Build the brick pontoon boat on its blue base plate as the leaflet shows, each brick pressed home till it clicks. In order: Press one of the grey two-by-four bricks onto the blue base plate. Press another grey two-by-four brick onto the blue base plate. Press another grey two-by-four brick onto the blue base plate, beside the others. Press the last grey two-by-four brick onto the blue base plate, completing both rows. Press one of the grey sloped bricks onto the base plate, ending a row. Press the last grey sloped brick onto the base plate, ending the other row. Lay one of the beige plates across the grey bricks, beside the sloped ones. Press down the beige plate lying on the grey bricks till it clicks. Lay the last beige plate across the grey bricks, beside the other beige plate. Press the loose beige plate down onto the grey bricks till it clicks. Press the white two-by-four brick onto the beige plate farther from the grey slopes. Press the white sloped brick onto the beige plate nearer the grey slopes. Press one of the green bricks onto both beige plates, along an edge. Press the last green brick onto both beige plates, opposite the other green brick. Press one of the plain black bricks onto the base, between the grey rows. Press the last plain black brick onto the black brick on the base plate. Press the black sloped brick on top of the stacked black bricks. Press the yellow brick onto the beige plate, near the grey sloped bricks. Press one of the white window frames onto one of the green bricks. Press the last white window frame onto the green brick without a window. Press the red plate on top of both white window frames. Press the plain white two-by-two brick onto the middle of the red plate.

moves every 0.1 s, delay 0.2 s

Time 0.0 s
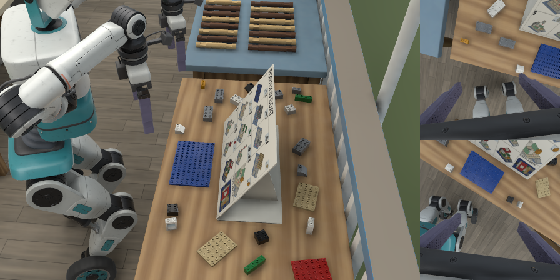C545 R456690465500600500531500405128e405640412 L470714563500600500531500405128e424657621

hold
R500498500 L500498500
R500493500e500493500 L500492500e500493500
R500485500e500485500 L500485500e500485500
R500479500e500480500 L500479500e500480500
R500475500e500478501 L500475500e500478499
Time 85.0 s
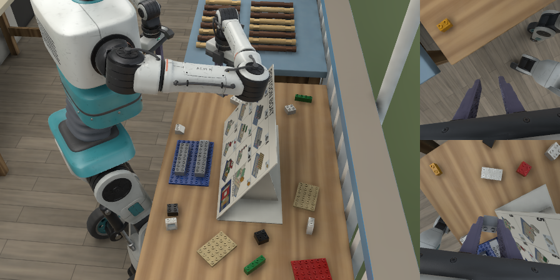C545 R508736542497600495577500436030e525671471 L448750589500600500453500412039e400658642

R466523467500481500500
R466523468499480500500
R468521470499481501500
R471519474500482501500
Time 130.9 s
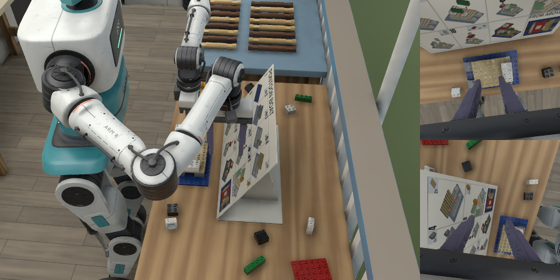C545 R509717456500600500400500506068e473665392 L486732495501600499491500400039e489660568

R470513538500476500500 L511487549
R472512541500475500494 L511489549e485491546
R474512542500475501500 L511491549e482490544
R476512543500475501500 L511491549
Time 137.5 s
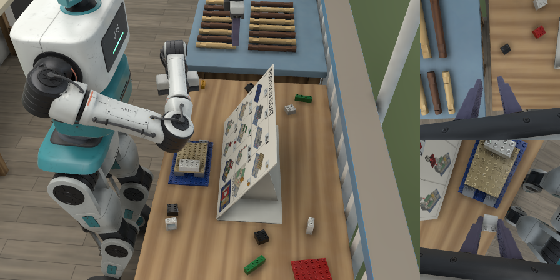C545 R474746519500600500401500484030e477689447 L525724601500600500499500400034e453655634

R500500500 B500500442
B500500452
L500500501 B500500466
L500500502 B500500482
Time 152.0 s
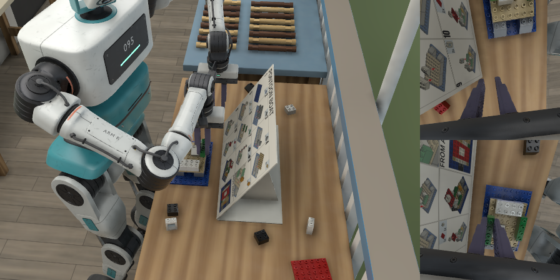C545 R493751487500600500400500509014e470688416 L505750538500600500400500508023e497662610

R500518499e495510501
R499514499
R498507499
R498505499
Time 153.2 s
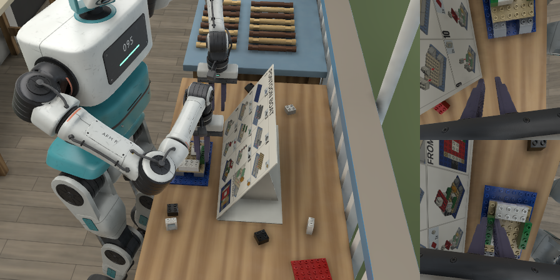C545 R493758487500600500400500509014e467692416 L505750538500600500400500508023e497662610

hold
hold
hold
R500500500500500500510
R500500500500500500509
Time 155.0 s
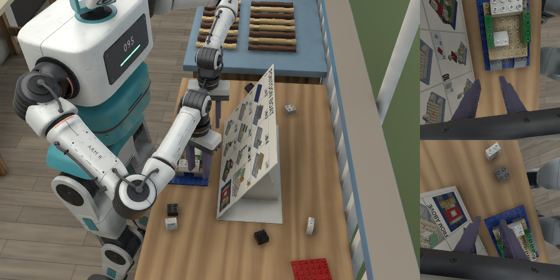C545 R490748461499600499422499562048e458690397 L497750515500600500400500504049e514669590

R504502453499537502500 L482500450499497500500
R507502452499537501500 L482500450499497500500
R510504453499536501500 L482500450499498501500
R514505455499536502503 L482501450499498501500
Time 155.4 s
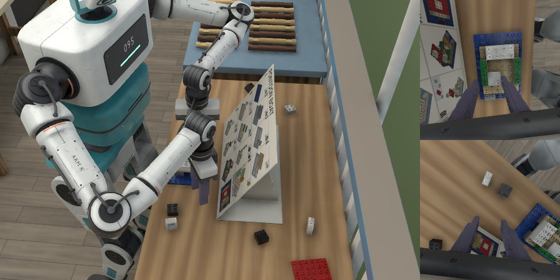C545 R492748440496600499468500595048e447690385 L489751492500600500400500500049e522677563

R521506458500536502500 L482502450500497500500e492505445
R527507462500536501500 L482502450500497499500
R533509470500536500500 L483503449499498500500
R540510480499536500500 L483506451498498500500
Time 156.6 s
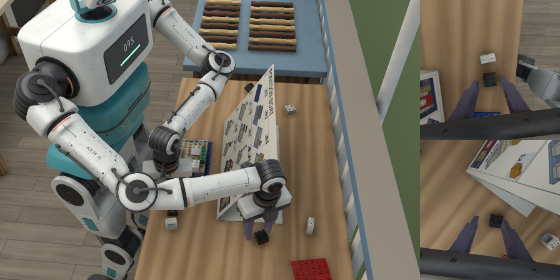C545 R533758418496600507592501539051e460688399 L471758442500600500400500492049e505685508

hold
hold
L500509500
L500516501
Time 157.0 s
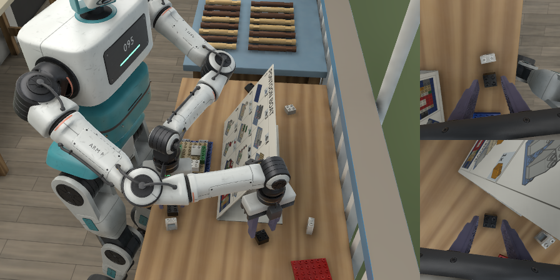C545 R535758419497600507593500538051e463688402 L471758442500600500400500492049e505685508

L500516501
L501513500
L500509500
L500504499
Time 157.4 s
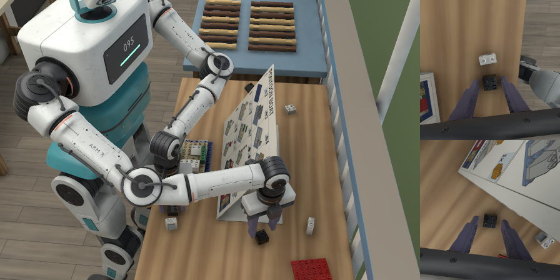C545 R535758419497600506593500538051e463688402 L471764442500600500400500492049e504688509

L500502500
hold
L500500500
L500499500500499500460
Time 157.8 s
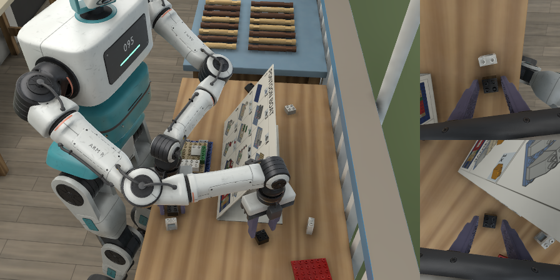C545 R535758419497600506593500538051e463688402 L471766442500600500400500492049e503689509

L500499500500500500460
L500500500500500500460
L500500500500500500460
L500500500500500500490
L500500500500500500490
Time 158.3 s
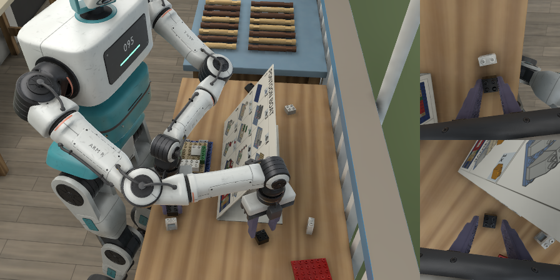C545 R535758419497600506593500538051e463688402 L471766442500600500400500492031e503689509

L500500500500500500490
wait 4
L500495500e503494498
L501487501
L504477509500502500500
L507470519500505500500
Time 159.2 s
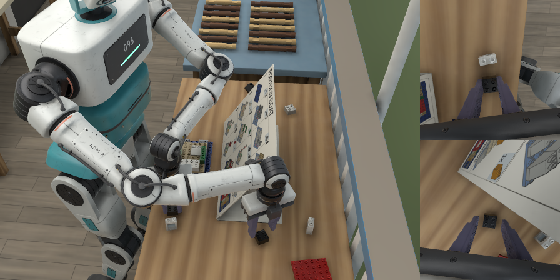C545 R535758419497600506593500538051e463688402 L471764442500600500400500492030e504688509

L512472532501506500500
L515479541501507500500
L516487543501507500500
L515493540501506500500
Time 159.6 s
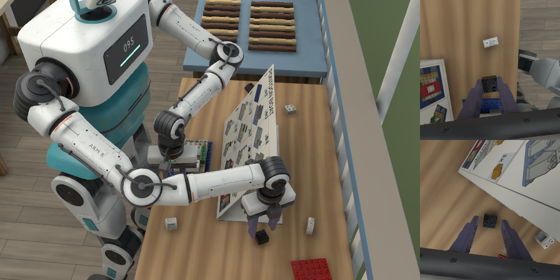C545 R535758419497600507593500538051e463688402 L475753452500600499400500499030e511683516

L512498532501505501500
L508502523
L504502513501501500500
L501501504
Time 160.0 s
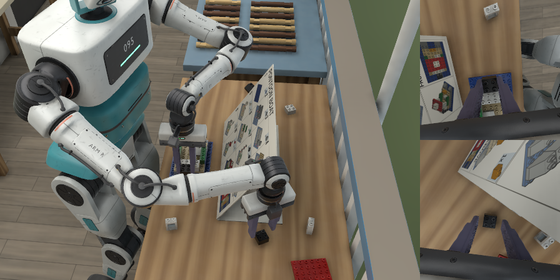C545 R535758419497600507593500538051e463688402 L481750468500600499400500507030e519680532

hold
hold
hold
R501508500 L500511501
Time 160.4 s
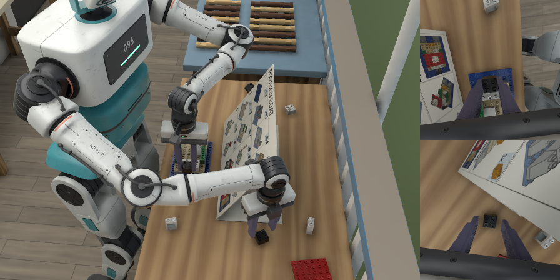C545 R535758419497600506593500538051e463688402 L481750470500600500400500508030e520680535

R501516499 L499522501
R500517500 L500526501e496509501
R500513500 L500524500
R499508500 L500516501
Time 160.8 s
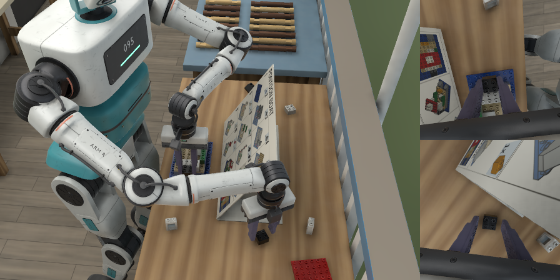C545 R535763419497600507593500538051e463689403 L481757471500600500400500508030e519683535

R500504500500500499460 L500508503
R500502500500500499460 L500504502
R500501500500500500460 L500505500
L500509500
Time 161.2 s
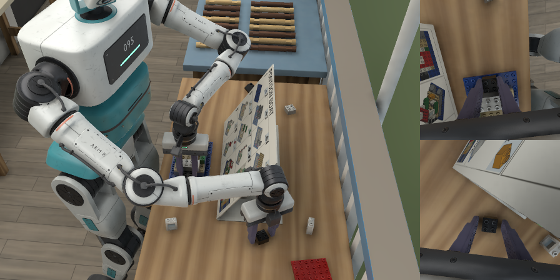C545 R535766419498600507593500538051e463690404 L481763471500600500400500508030e518685536

R500500500500500500461 L500511500
L500511500
L500509500
L500505500
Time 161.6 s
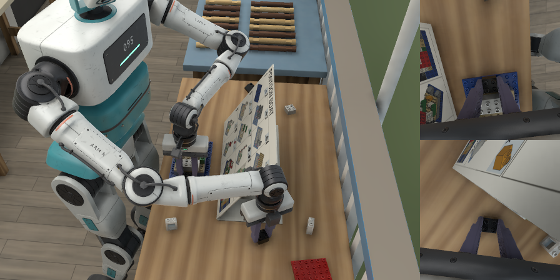C545 R535766419498600506593500538030e463690404 L481765471500600500400500508030e517686536

L500501500
L500500500
hold
hold
L500500500500500500510
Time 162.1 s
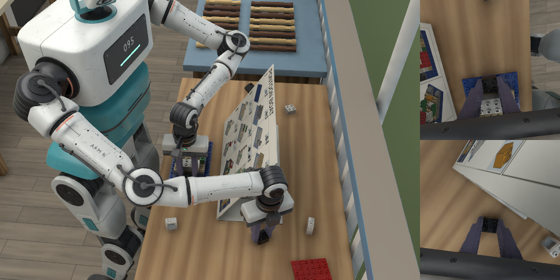C545 R535766419498600507593500538030e463690404 L481765471500600500400500508030e517686536

L500500500500500500509
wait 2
R500499500 L500498500
R500494500 L500488500
R499488498500499500500 L500477500
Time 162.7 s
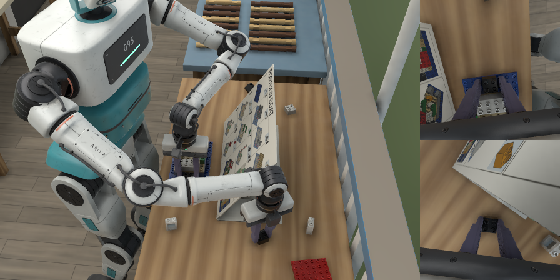C545 R535766419498600507593500538030e463690404 L481765471500600500400500508040e517686536

R493481488500491500500 L500473500
R485476479500482500500 L501472502500501500503
R475475480500473500500 L503469507500506500500
R467476488500467501500 L507468516501513500507
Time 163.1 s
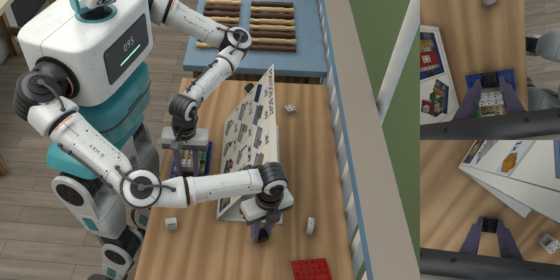C545 R533761417497600506590500543030e461689400 L481756471500600500400500508039e519683536

R462479498500464501500 L513472527501520500500
R460482506501464501500 L517477536500525500510e510475539
R459485512501464502500 L519482542500527500500
R459488516500464502500 L519487544501527500500
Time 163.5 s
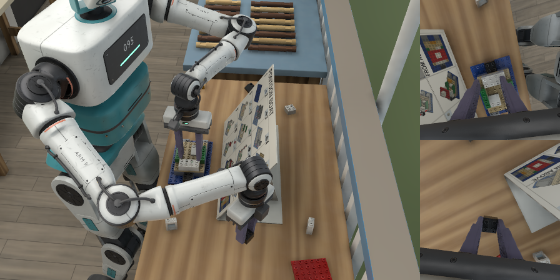C545 R520750411496600504560500580030e451686387 L485743478500600500404500527046e523674543

R460491520500464501500 L520490544501527500500
R461492522500464501500 L520492545501528500500
R461494524500464501500e489502495 L520495545501528500500
R462496525500463501500e492497494 L521497545501527500500
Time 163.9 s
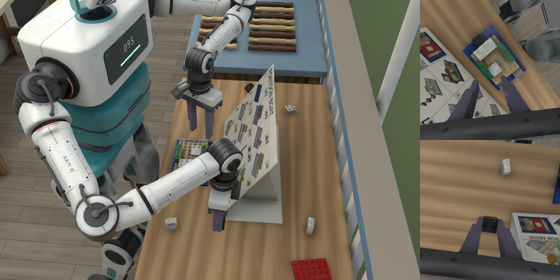C545 R502744418494600500509500600030e442685379 L493736497500600499423501563049e523666567

R463498526501463501500e497490494 L521498545501527500500
R464498526501464501500 L520499544501527500500
R465500526500466501500 L519501541501525500500
R468502525500470501500 L516503536500522500500
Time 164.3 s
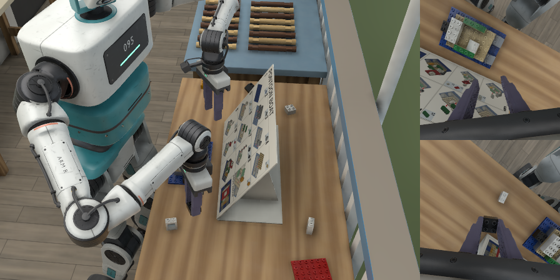C545 R485742428495600496454501589030e438683376 L502734517500600499455500589049e514660592

R475504520500479501500 L513505528500515499500
R481505514500489501500 L509505520501507499500
R490504507501496501500 L505503510501503500500
hold
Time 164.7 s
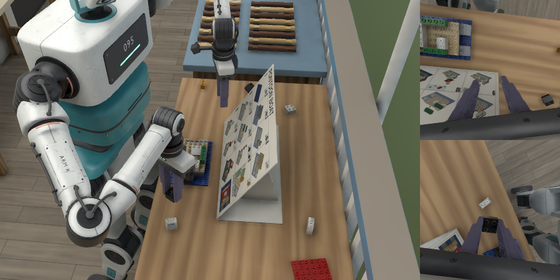C545 R472743439497600494421501561030e439684377 L509735533500600499485501599049e501658608

hold
hold
B500500501
B500500509
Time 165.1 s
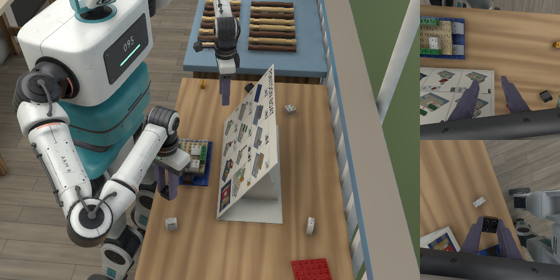C545 R469744441496600495418500558030e439685377 L511736536500600500488500599049e499658609

B500500524
R500500501 L500501501 B500500541
L500501502 B500500554
R500500501 B500500562
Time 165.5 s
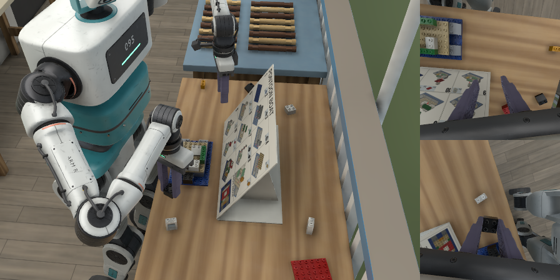C545 R472744443496600495416500554030e443685378 L509736540500600500483500599049e496658612

B500500565
B500500562
B500500554
B500500542
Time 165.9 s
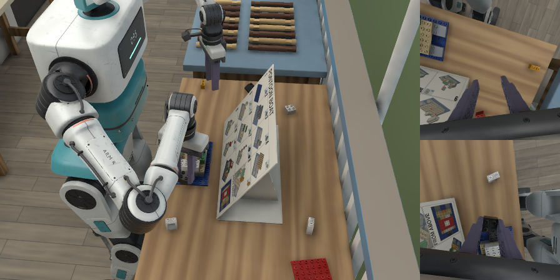C545 R482744456497600494407500537030e465685385 L499736558500600500465500594049e473658625

B500500527
B498500510
R500500499 L501500499 B490500501
B479500499
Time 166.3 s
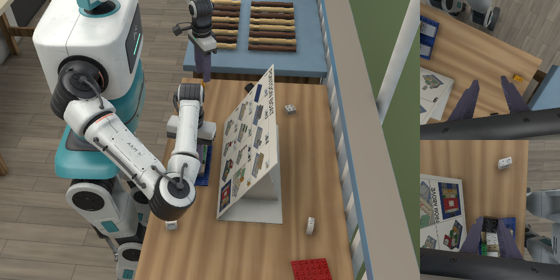C545 R486744464498600493403500526030e480685393 L492736567500600500454500589049e456658632

R498499500500500499500 B473500500
L498499500 B478500500
hold
hold
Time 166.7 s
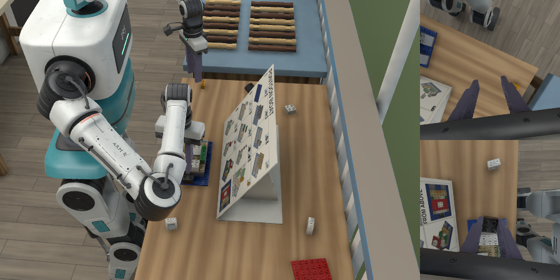C545 R477744463499600494404500526030e472685393 L483736567500600500455500589049e449658632

hold
hold
hold
hold
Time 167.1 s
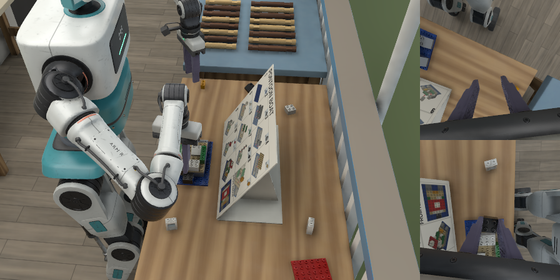C545 R476744463498600494404500526030e470685393 L483737567500600500455500589049e446658632

hold
hold
R506505509500494500500 L511503504
R513510517500489500500 L523506508
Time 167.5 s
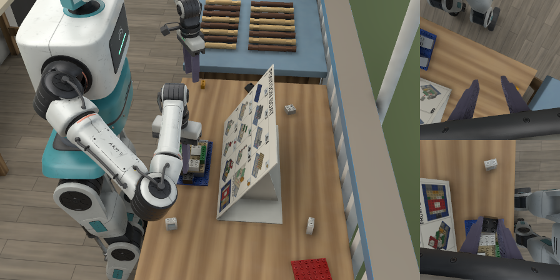C545 R476744463498600494404500526030e470685393 L482736567500600500455500589049e446658632

R513514517500488500500 L535508513
R509515512500489500500 L542508516
R504510506 L546508516
L548507516
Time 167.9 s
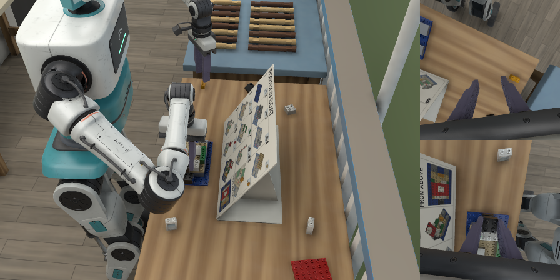C545 R480749470499600493401500511030e473686399 L494739572499600500454500589049e449658631

L548508517
R500500500 L547510517e522501487
L546514517
L545517516
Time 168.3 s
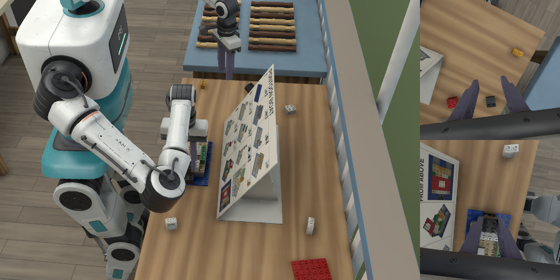C545 R481750470499600493400500508030e474687401 L515743579499600500454500589049e457660626

L538522513
L529525510
L519524507
L510521504
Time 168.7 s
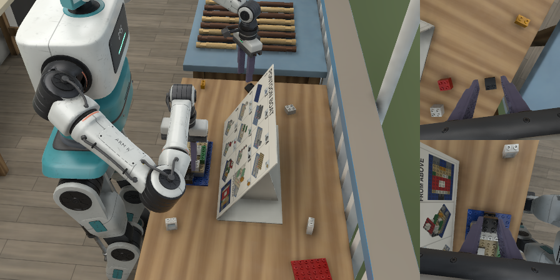C545 R481750471499600493400500509030e474687401 L533752585499600499454500589049e468663619

L504512502
hold
hold
hold
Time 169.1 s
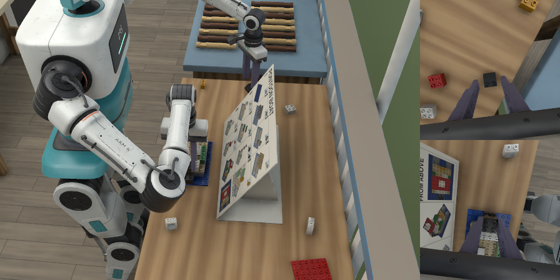C545 R481750471499600493400500509030e474687401 L537759587499600500455500589049e471668615

R501513499 L501508499
R501524499 L501515499
R501519501 L500516500
R500508503 L500513501
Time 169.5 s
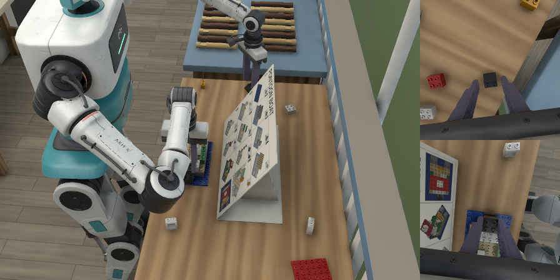C545 R481754470499600493400500509030e473688401 L537761587500600500455500589049e471668614

R499504502 L500509500
R500505500 L500505500500500500460
R501509499 L500501500500500499460
R500512499 L500500500500500499460
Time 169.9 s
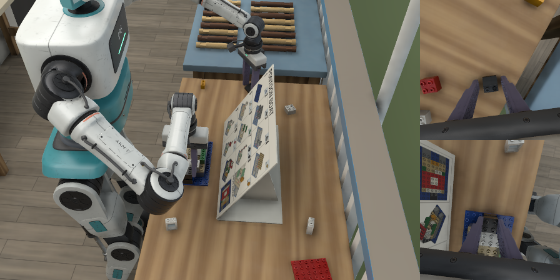C545 R481758471499600493400500509030e472690401 L537766587500600500454500589049e472671613

R500513499
R500512499 L501501499500500501463
R500508499 L501501499
R500505499
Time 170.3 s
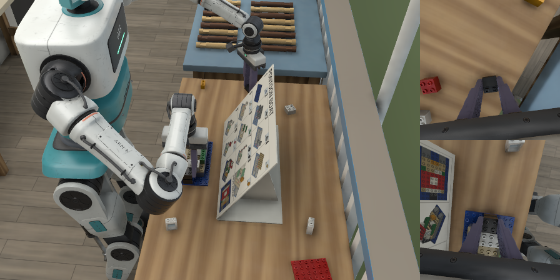C545 R481759471500600493400501508030e472690401 L537766587501600500454500589030e472671613

R500504499
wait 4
R500500500
R500496499
R501496500
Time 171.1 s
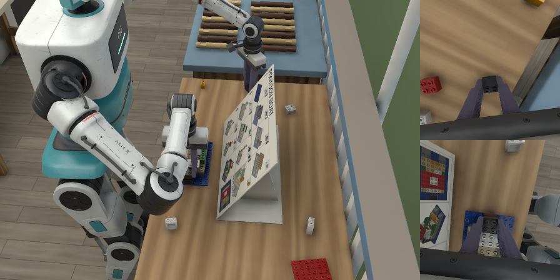C545 R481759471500600493400500508030e472690401 L537766587500600500455500589030e472671613

R501499500
R501503500
R500506500
R500510500
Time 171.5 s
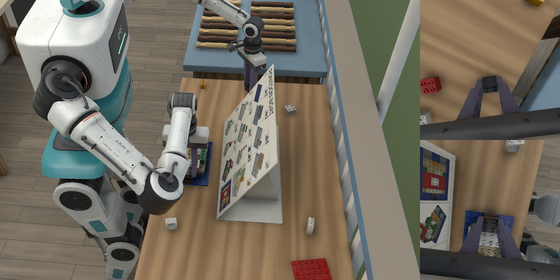C545 R481758471499600493400500509030e472690401 L537766587500600500455500589030e472671613

R500513500
R500511499
hold
R500506500 L501501500
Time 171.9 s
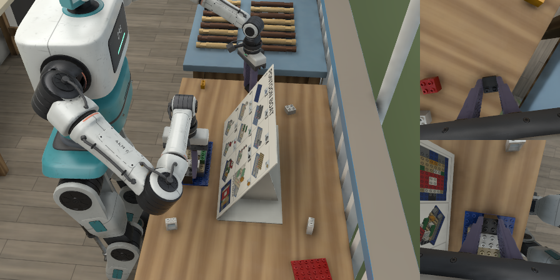C545 R481760471499600493400500509030e472691401 L537766587500600500455500589030e472671613

R500501500
R500500500
hold
hold
R500500500500500500510
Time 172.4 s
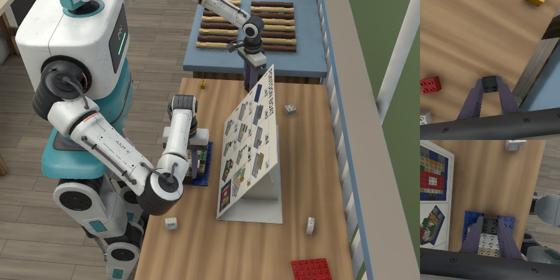C545 R481760471499600493400500509030e472691401 L537766587500600500455500589030e472671613

R500500500500500500509
hold
hold
R500492500 L500498500
R500478500 L500492500
